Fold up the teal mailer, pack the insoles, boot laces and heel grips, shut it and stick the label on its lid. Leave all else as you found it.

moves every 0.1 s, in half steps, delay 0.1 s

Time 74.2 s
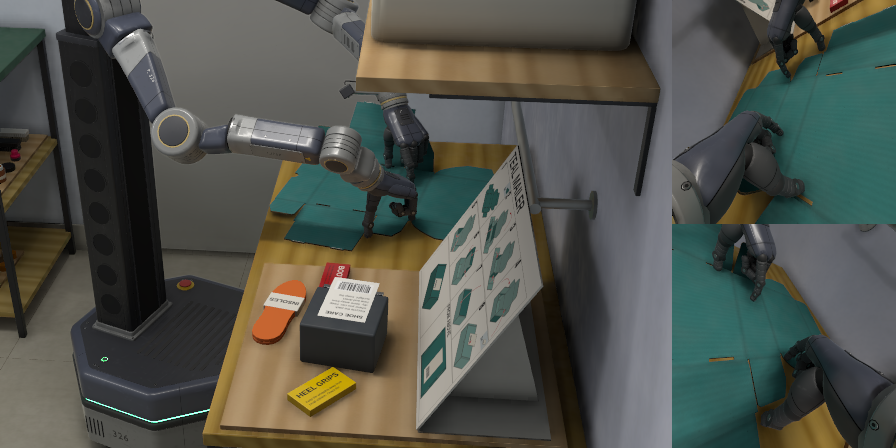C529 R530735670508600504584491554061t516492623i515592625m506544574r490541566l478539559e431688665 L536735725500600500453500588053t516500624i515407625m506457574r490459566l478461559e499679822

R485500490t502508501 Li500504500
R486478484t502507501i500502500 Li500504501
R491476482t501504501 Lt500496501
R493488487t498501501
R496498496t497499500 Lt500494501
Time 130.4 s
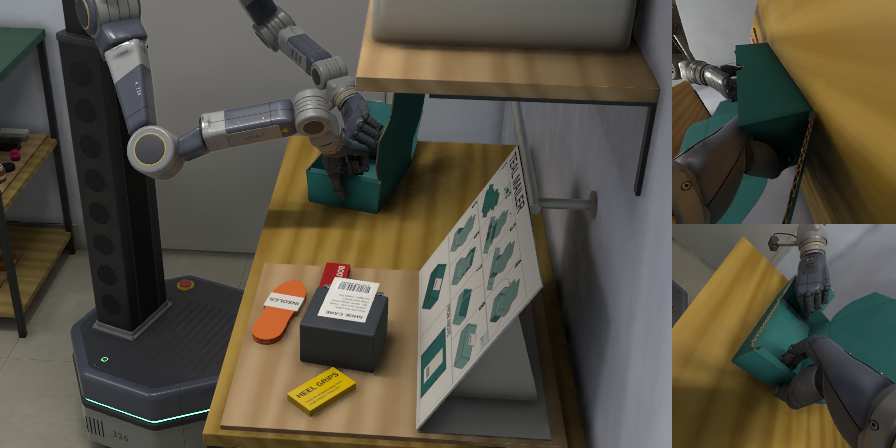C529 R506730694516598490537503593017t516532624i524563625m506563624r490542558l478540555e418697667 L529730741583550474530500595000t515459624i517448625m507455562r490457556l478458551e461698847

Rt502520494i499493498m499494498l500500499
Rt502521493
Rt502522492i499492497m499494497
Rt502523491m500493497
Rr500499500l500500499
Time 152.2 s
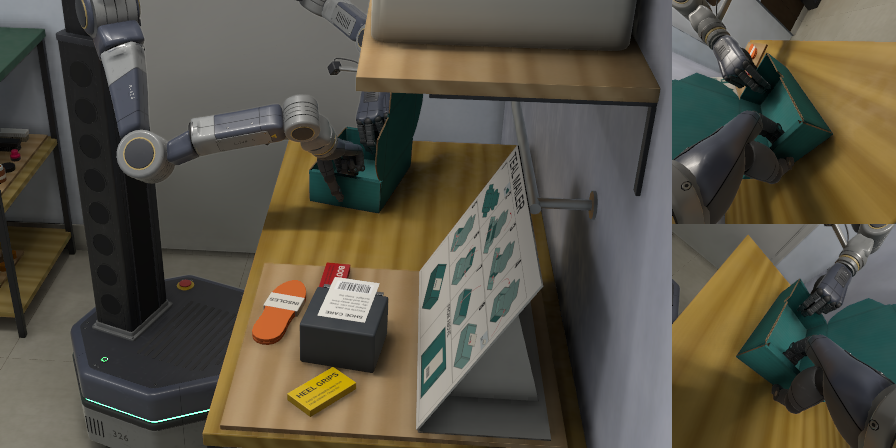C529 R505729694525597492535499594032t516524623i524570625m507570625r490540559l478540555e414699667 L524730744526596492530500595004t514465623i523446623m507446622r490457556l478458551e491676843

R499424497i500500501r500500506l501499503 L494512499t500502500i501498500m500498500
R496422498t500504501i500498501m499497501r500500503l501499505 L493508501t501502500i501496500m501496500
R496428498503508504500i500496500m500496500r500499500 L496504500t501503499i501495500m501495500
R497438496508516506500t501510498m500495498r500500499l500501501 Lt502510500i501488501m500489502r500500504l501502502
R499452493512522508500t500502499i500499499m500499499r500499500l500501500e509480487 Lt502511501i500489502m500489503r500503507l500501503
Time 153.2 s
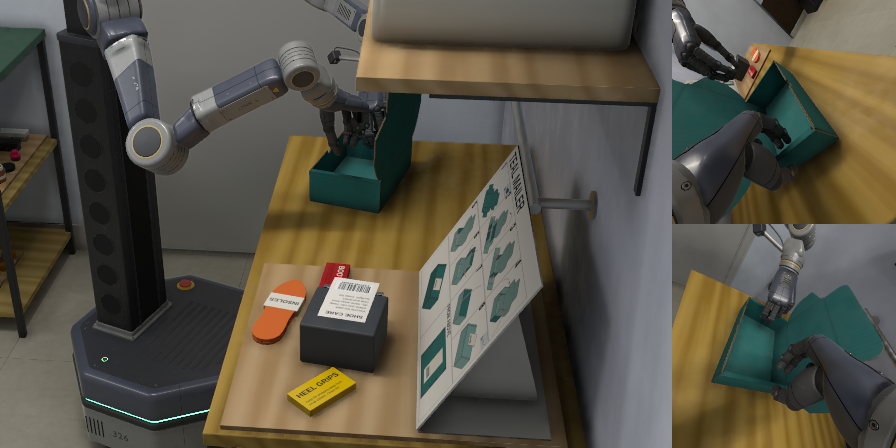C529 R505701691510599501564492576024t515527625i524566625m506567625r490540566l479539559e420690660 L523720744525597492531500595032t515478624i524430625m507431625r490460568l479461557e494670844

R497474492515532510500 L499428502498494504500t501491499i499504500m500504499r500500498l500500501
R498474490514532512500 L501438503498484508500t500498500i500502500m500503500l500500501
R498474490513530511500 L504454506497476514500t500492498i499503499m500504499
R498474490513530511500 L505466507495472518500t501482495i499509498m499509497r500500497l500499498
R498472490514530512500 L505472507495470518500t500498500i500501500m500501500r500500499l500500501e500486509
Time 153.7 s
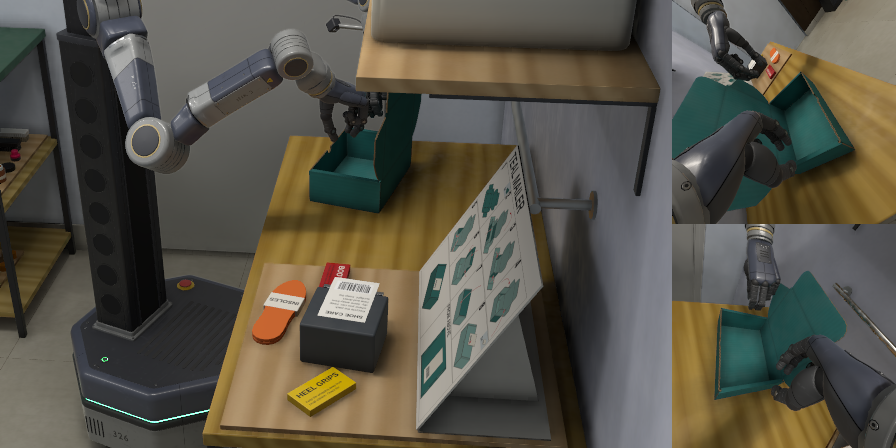C529 R505694689503599512583491555024t515527625i524566625m506567625r490540566l479539559e420689659 L523706745518598493518504598020t515470623i523434625m507435624r490460566l479461559e495664846

R498472490514530512500 L505472507496470516500t501493498i500504499m500503499r500499498l500499499
R496474491514530512500 L504472509496470516500t499512503i501495501m500494502r500500502l500500502
R496474489514530512500 L503474508495468518500
R498472490513530511500 L503474508495468518500
R498474490513532509500 L505472507496470516500
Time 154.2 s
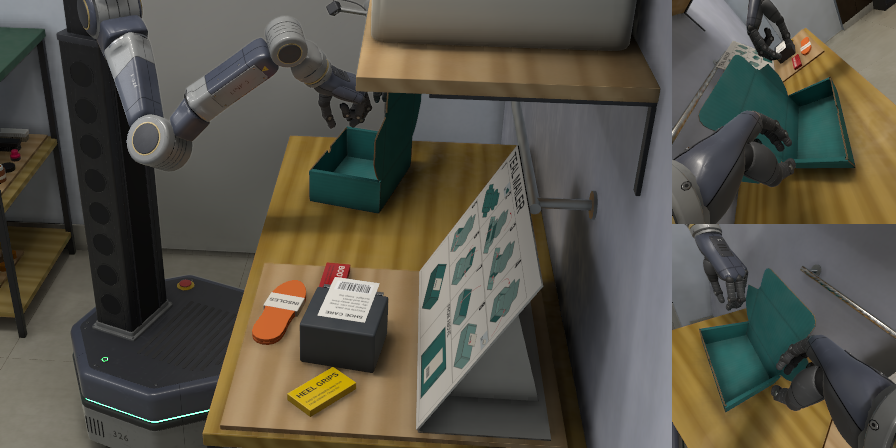C529 R504686686497596527597496525024t515527625i524566625m506567625r490540566l479539559e421687658 L525698747502600492484508598022t515471624i524434625m506434625r490460566l478461560e494661849

R503478490514532507500 L505472507496470516500
R512482490514532507500e504490496 L503472508495470518500e497484510
R522486491512532504500 L503472508494470517500e497482510
R530490488510532498500 L504474509494470517500
R534492490510534498500 L504474509495470518500
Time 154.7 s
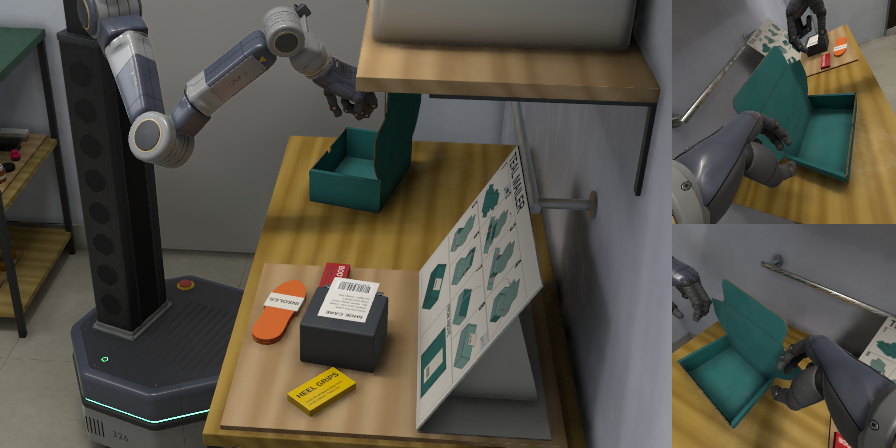C529 R509681684503592539600499494024t515527625i524566625m506567625r490540566l479539559e423685658 L526690749488598486455508589024t515472624i524434625m506434625r490460566l478461560e493657852

R537492489510534498500 L504472509495468518500
R537492489510534498500 L503472508496468516500
R534494490511534496500 L503474508496470516500
R534494490511534496500 L509476504495470515500e501482503
R533494492508532497500 L515480501494468513500e502484501
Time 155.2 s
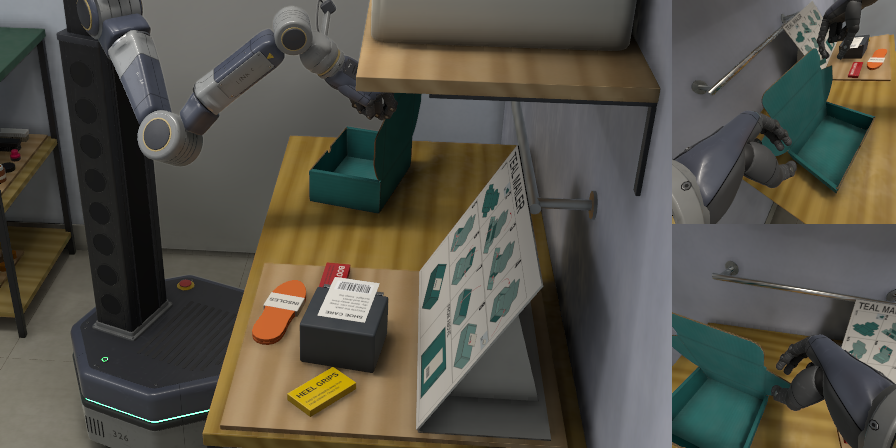C529 R519680681517588544594499465024t515527625i524566625m506567625r490540566l479539559e426685660 L527683751479595478433502574024t515473624i524434625m506434625r490460566l478461560e493654853

R521494495505520498500 L523486494493468510500e506486496
L530490488492468507500
L534492486491466504500
L535492484489466504500
L534494486491466504500
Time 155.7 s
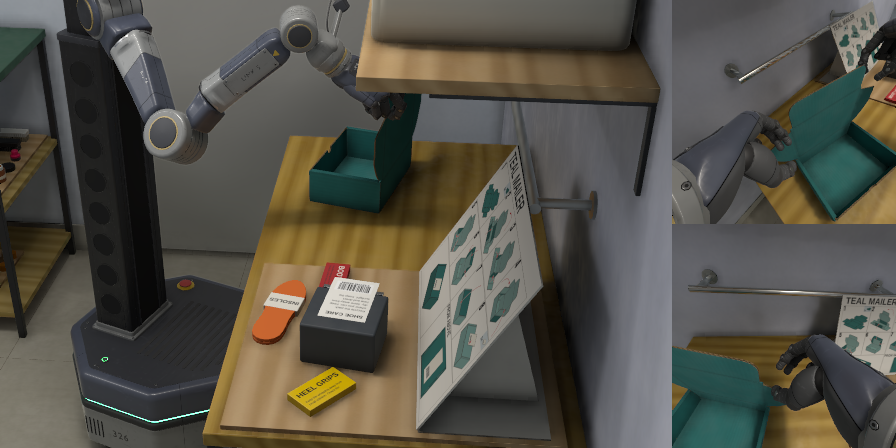C529 R524679680523586545589500454024t515527625i524566625m506567625r490540566l479539559e428685661 L536680747481591462411501546024t515473624i524434625m506434625r490460566l478461560e495651852

L534494486491464504500
L532492485491466504500
L531492487491468504500e515494479
L518496491495480502500e510494485
L504498497e504494497
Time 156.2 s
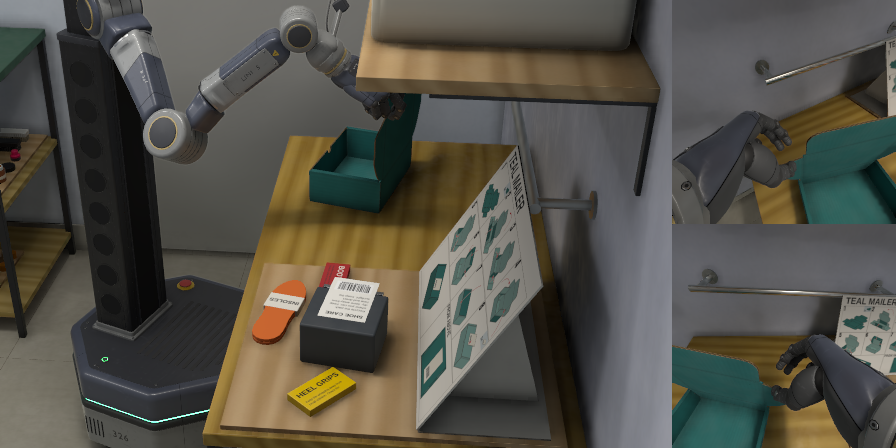C529 R524679680523586545589500454024t515527625i524566625m506567625r490540566l479539559e428685661 L545678743490587451402500520024t515473624i524434625m506434625r490460566l478461560e498649847

Le502502496
hold
hold
hold
hold
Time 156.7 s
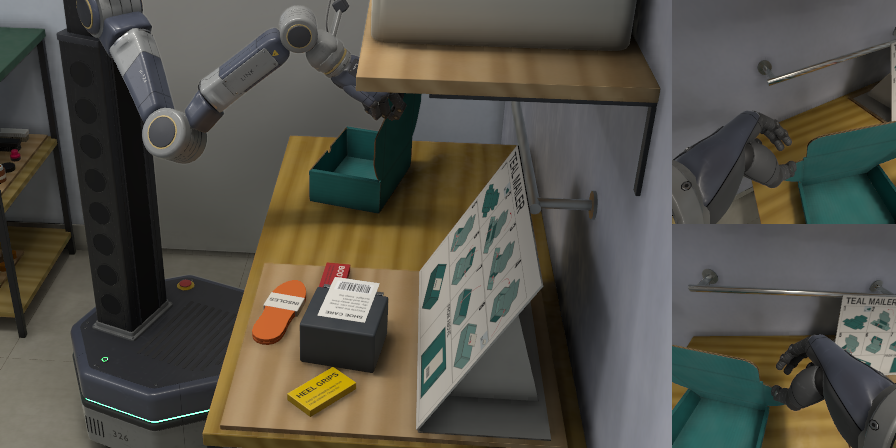C529 R524679680523586545589500454024t515527625i524566625m506567625r490540566l479539559e428685661 L545678743490587451402500519024t515473624i524434625m506434625r490460566l478461560e498650847

hold
L496498500
hold
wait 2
R496524513 L485522490
R495546529t500505500i500496500m500496500 L475546478500498500500t500496500i500502500m500503500e504518491
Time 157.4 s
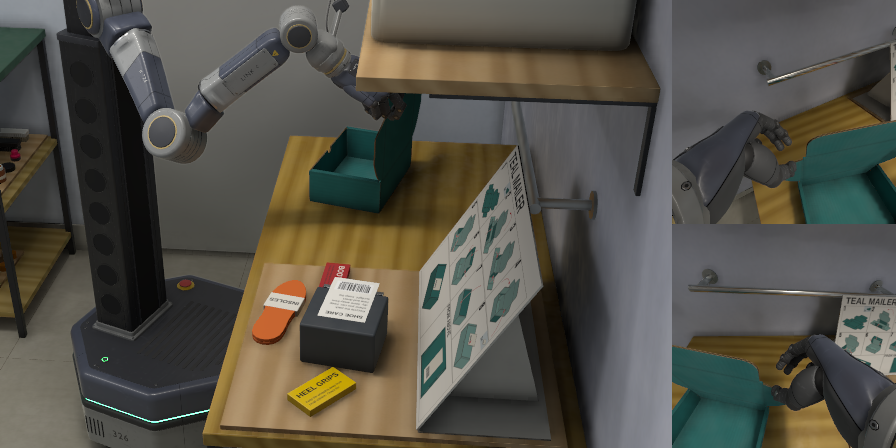C529 R523681681523586545589500454024t515527625i524566625m506567625r490540566l479539559e427686662 L544680743490587451402500519024t515473624i524434625m506434625r490460566l478461560e498651847

R499546529t500506500m500495500 L479546476i500503500m500504500e507520486
R502532519i500496500m500495500 L489532481t500496500m500504500
R502516510t500504499m500498500 L496516491t500497500i500503500m500504500
Rt501512496i499494498m500495498r500500498l500500498 Li500503500
Rt500503499i500499500m500498499r500500499l500499500 Lt501493498m500503499r500500499l501500499
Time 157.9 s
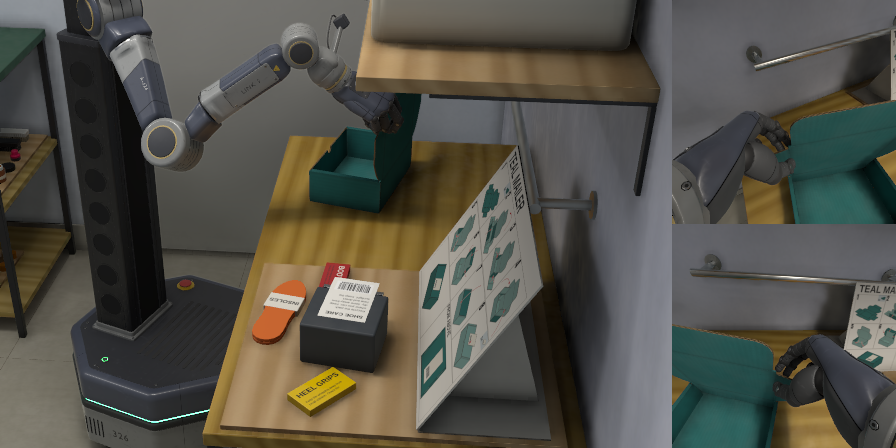C529 R524688686523586545589500454013t515534624i524561625m506561625r490541566l479539559e425691665 L542688739491587451402500519015t515468624i524437625m506439625r490460566l478461560e499654845

Rt501508498i500496499m500496498r500500498l500500499 Lt502483495i499507498m500508497r500500497l501500497
Rt499498502i501499501m500497501r500500501l501500501 Lt503473489i498512496m499513494
Rt500499502i500497501 Lt503471486i497515494m499515493r500500497
Rt499494502i500498501m500503501 Lt503476487m499514492r500500497l501500498
Ri500496500 Lt504476487i498512495m500515492l501500498
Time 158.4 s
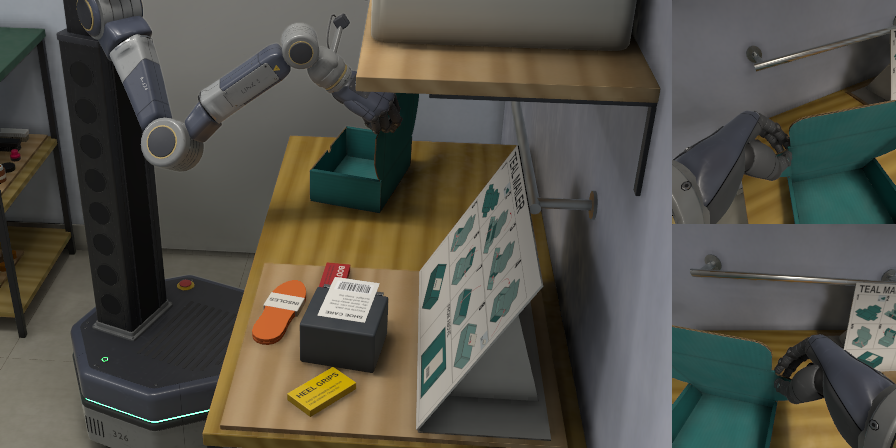C529 R524688686523586545589500454004t515538624i524557626m506557625r490540566l479539559e426691665 L541688739491587451402500519000t516456621i522444623m505443623r490460563l479461557e499654845

Ri500494500 Lt504476487i499513495m500516492r500500497l501500498
Rt500504499i500496500m500499500 Lt504475487r500500497l500500498
R497500501t502519494i498493497m500492497r500500498l500500499 Ll500500498
Rt504531486i497488493m499486493r500500497l500500497 Lt502474486r500499497l500500498
Rt505535482i496484491m499483492
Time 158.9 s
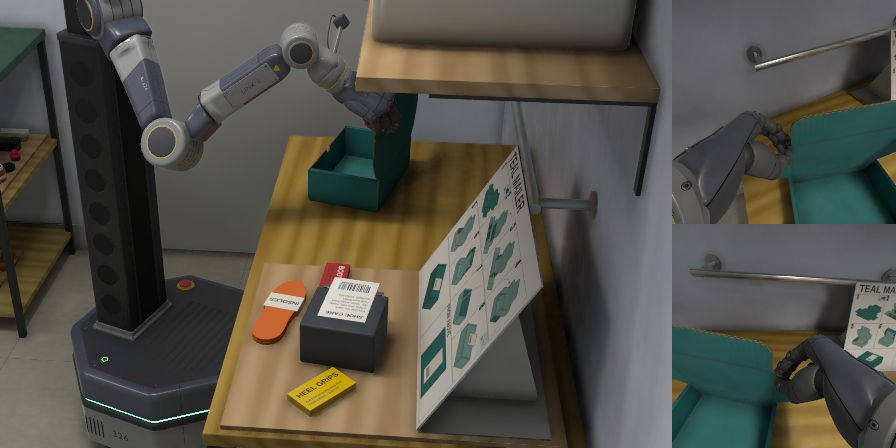C529 R524689686523586545589500454000t515540623i524553626m506556624r490540565l479539559e425691665 L542688739491587451402500519000t517456621i524445624m508444624r490460559l479460554e499654845

R497498501500502500500t505531483i496482490m499486493r500500497 L498500499500498500500t502474486l500499498
R496498500500514500500r500500497l501501498 L496500500500486500500
R495498502500526500500l501501498 L493498501500474500500r499499499
R494498504500532500500i498481491r500500497l501501498e503502508 L493498501500468500500
R494498504500532500500l500500498 L496498500500466500500
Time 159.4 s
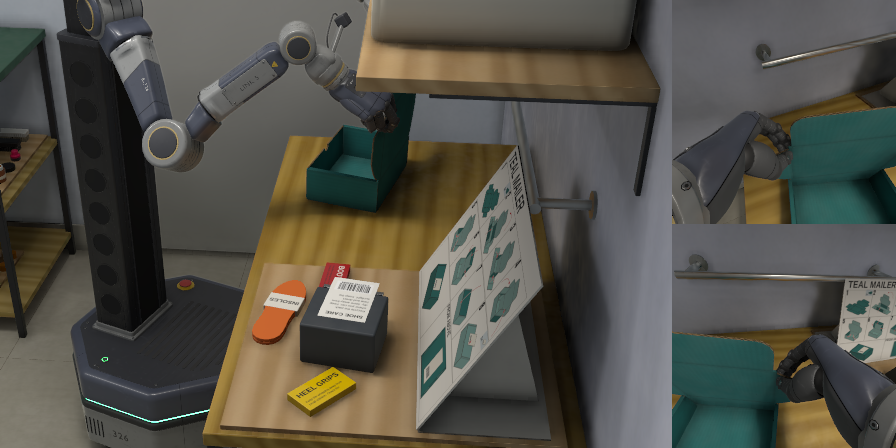C529 R524688686530586541580500440000t514542623i521553625m506556624r490540561l479540555e426692666 L541688739499587450400500503000t517456621i524445624m509444624r490459557l479459551e500655842

R496498503500532500500i498482491m499486492r500501497l500500498 L495500497500466500500t503474486m496517491r500498499l500499499
R496500503500534500500 L495500497500468500500e518496464
R496500504500534500500t506530484m500484491r500501498l500501498 L494498499500468500500
R495498506500532500500 L492498498500466500500
R495500506500532500500t508530484i497484492r499501498 L493498496500466500500i497510495m495519489
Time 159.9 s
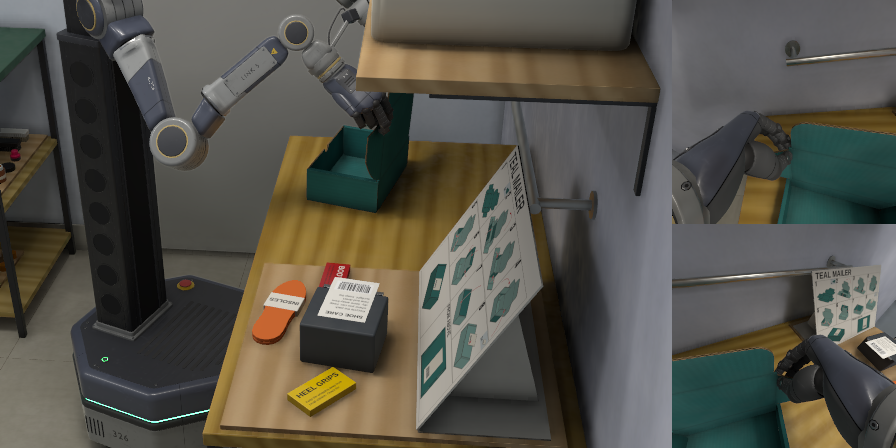C529 R523688687540586531561500421000t512542623i523552624m502556624r490541558l479541552e428693669 L541688738513587452403500475000t516456621i524446623m510443625r490457556l478459551e504655835

R496500507500532500500 L493498496500468500500
R498500508500532500500 L493498496500468500500e516492450
R498500508500534500500 L494500495500466500500t507475486m496521487
R498500508500534500500e530486515 L492500494500466500500
R498500508502530501500t506523489i500485493m503486493r500501500 L492500494499470502500t506481491i499507497m497517491
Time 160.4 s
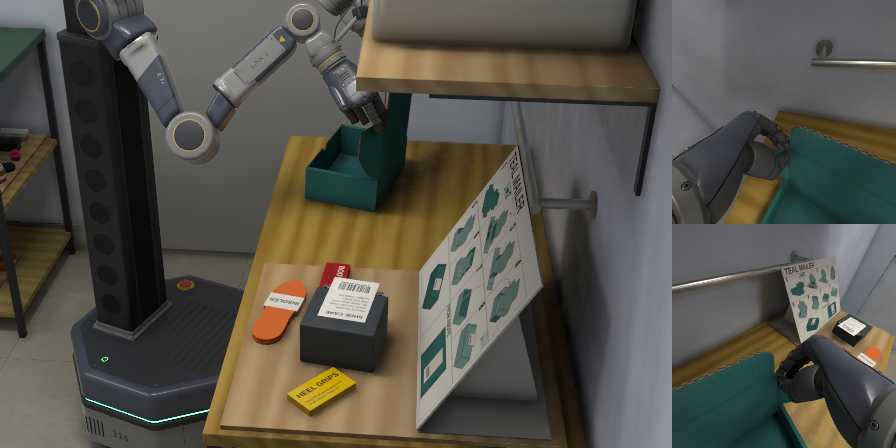C529 R523688687548586515530499405000t511542623i520552625m502556624r490542556l478541551e435691675 L540688738529586459418501443000t513456621i522446623m506441625r490457556l478459551e509654820

R498500508502518501500t502508497i500495498m501496498 L494500495499482502500t502493497i500502499m500507497
Rt500499500i499501500m499500500r500499500 Lt501501500i500499500m503500500
R499500506500500500500t500498500i497502500m499501500r500499500 Lt500503500i500498500m502499500
Rt501496500i499503500m499501500 Lm501500500
hold
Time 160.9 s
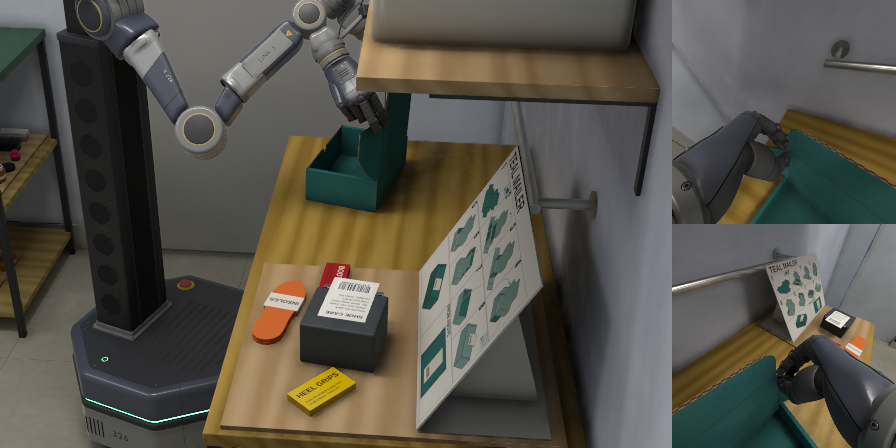C529 R523688688549586511522500402003t510540622i520554625m502561625r490541556l478541551e438690676 L540688737532586461423500436002t512457620i523444623m509437626r490457556l478459551e509655816

R499500502500496500500t502494500i499505500m499502499 L496498498500504500500t502508502i500495501m500498499r500500501l500500501
R493490496500484500500t503483501i501514500m501513499r500499502l501498502 L496488504500514500500t503522503i500484501m500489498r500502504l500501503
R485474490502472501500t505476501i502517500m501519499r500499506l500498505 L495474515500528500500t504528503i501484501m499486497r500501503l501503504
R474448480502468501500t504480501i503514500m504517500r500499505 L491448531500534500500t502520502i501488501m497489499r500502506l501502505e486478572
R467432477500466500500t502493501i503507501m504505501 L487432540500534500500t500507501m497497501l500501503e482470576
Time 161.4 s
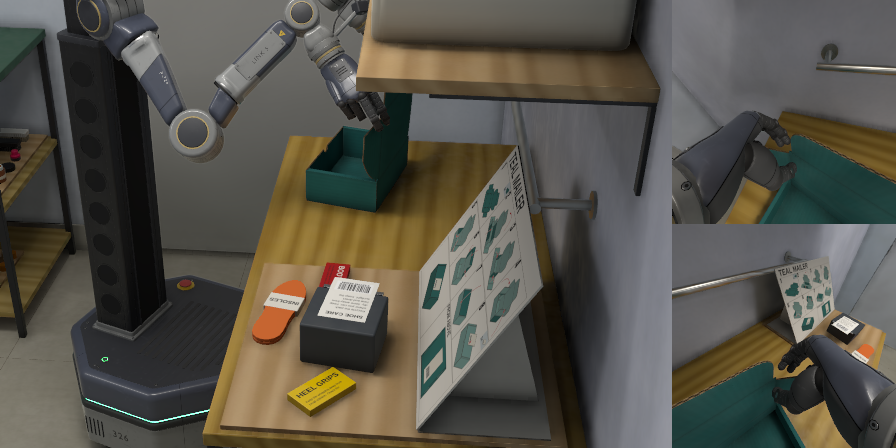C529 R520682686546586519538500408042t515518624i521572625m503578624r490540561l478539555e435690672 L539682741525587457413500450041t516482624i524428625m508424624r490459560l479461555e507652826

R474454485500478500500t500501501m503496501r500500502l501500502 L488454528500522500500t499499500i500498500r500500504l500500502e486478549
R489484495m502494501r500500502 L496484509i500499500r500500502l500500502
R499500497r500500502l501500502 Lt500498500m500501500r500500502
Rt500501500r500500502l500500502 Lm500501500r500500502l501500502
Rr500500502 Lr500500502l501500502
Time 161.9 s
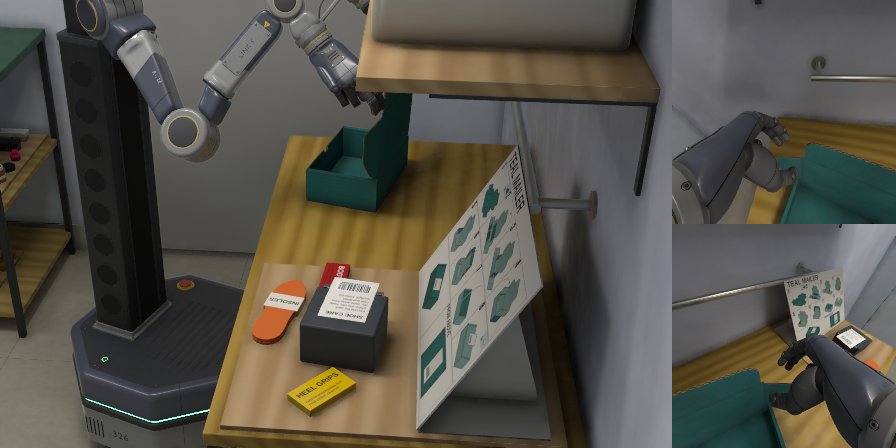C529 R517677684544587524547500412041t515519625i523574626m506574625r490540564l479539558e434688669 L538676744521587454409500459040t515481624i524426625m506425625r490459565l478461558e506649832

Rr500500502l500500502
R495496502
hold
L497500501
hold
hold
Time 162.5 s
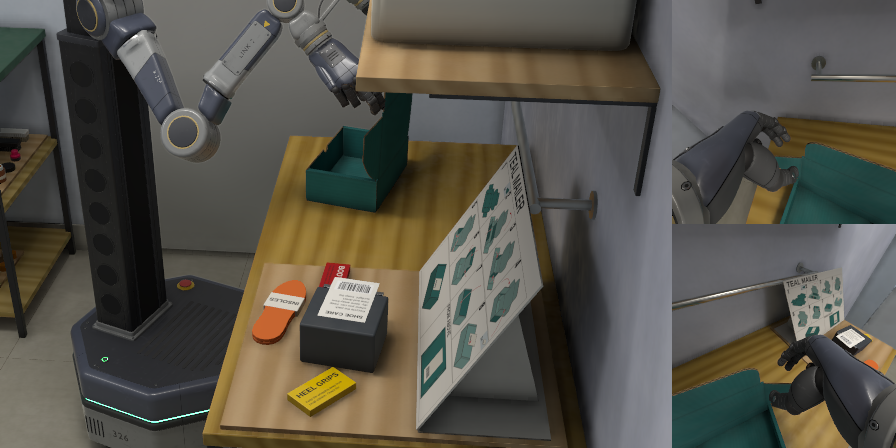C529 R517676684544587524547500412040t515519625i523574626m506574625r490540566l478539560e434688669 L537676744521587454409500459039t515480624i524426625m506426625r490459566l479461559e506649832

hold
R478494460494490504500t500492500i500508500m500508500 L507496526504514497500
R458492419487480507500t500488500i500512500m500512500e452500458 L516492553505528494500
R450496403485476508500e437502455 L518490563504532493500
R449504405485476508500e437506464 L514492561504532493500
R453518407487476507500e437512475 L503500555505534494500
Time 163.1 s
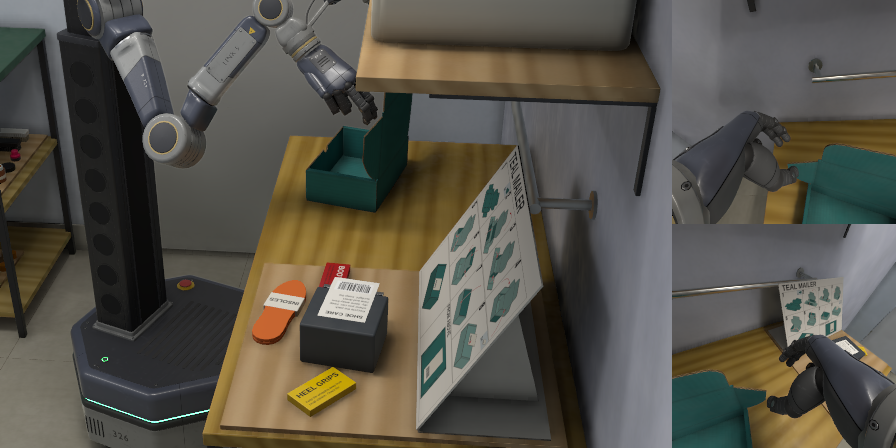C529 R510676670538590522557496418060t515509625i523584626m506584625r490540566l478539560e425688662 L540675753516587454403505474039t515480624i524426625m506426625r490459566l479461559e499651846

R455528408487478507500e437514482 L491506549506534492500
R452530409487478509500 L472514542504532491500
R451532410487478509500 L457520537504532491500
R452532409486478506500 L448522532505532494500e433514549
R454532410486478506500 L444524530505532494500e428514545
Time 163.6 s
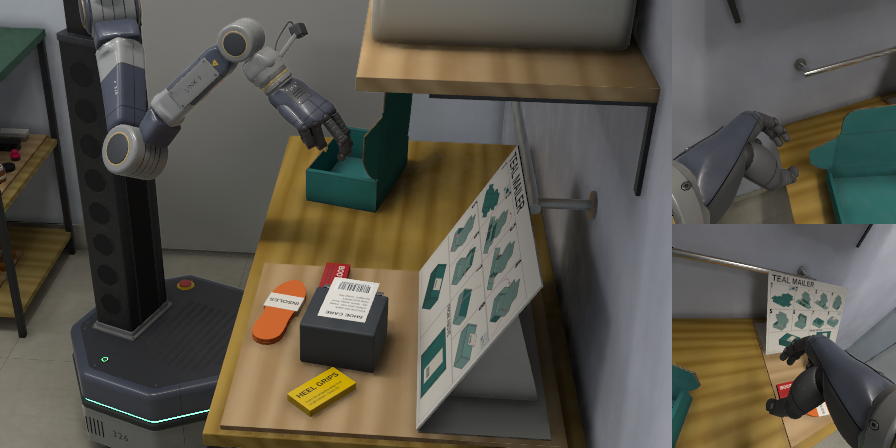C529 R496684642525595517575492435064t515507625i523586626m506586625r490540566l478539560e405692657 L535678767508589455401513509039t515480624i524426625m506426625r490459566l479461559e477657867

R455532410485476508500 L443526529506532492500e426512541
R458534410485476508500 L443528529505532494500
R464536408487478509500 L443528529505534494500
R468538408487478509500 L442526531505534494500
R471540407485478508500e486476479 L442526531505532494500
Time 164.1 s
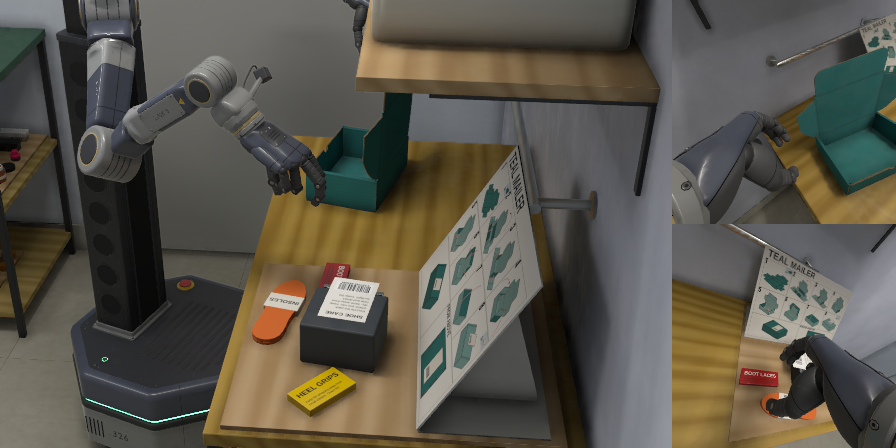C529 R485693619516598510587491452064t515507625i523586626m506586625r490540566l478539560e398691654 L520685774501591458409518536039t515480624i524426625m506426625r490459566l479461559e460659875

R472540405486478506500 L446524527505530494500
R472540405486478506500 L467514517503520495500e461498507
R476538414486480506500
R486522448491488504500 L499502502
R495506484
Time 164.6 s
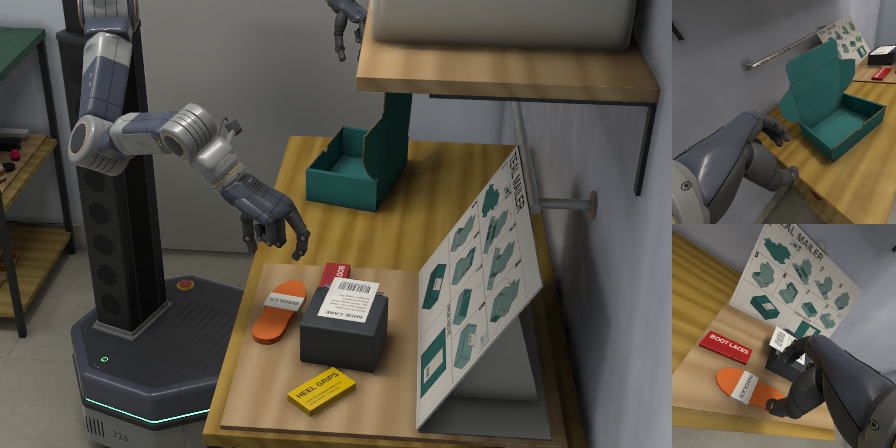C529 R477705591507600499596493473064t515507625i523586626m506586625r490540566l478539560e398682648 L510690780497592461419521555039t515480624i524426625m506426625r490459566l479461559e445659878

hold
hold
hold
hold
hold
